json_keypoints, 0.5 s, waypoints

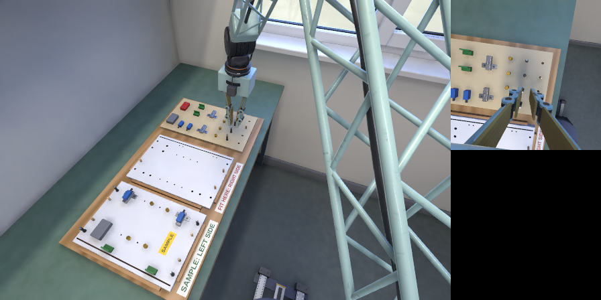R 706 463 103, -1 1 -100, 0 -100 -1, 22. Camera 51 238 750, 59 24 -78, 38 -93 0
{"arm": {"points": [707.1, 461.2, 222.8, 705.8, 483.7, 103.0, 705.9, 441.7, 102.5]}}

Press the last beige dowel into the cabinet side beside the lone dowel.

{"arm": {"points": [751.7, 419.1, 203.0, 751.7, 440.1, 83.0, 751.7, 398.1, 83.0]}}
